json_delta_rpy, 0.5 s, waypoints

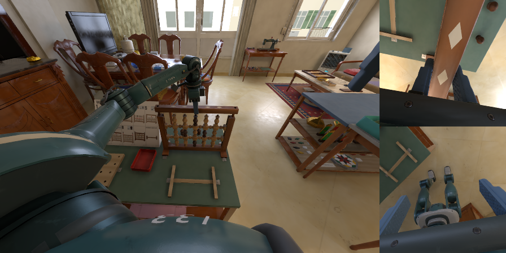R 393 -138 590, 0 0 -100, 0 -100 0, 110. L 575 290 317, 6 -11 -99, 88 48 0, 30. Base. Head 31 41. Camera 102 44 662, 65 39 -65, 52 -86 0

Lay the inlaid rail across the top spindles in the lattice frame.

{"right": {"position": {"x": -0.2, "y": -0.4, "z": -0.2}}, "left": {"position": {"x": 0.0, "y": -0.1, "z": -9.1}, "rotation": {"roll": 0.1, "pitch": -0.2, "yaw": -0.5}, "grip": 0.09}, "base": {"forward": -0.2, "left": 0.1, "turn_left": 0.0}}
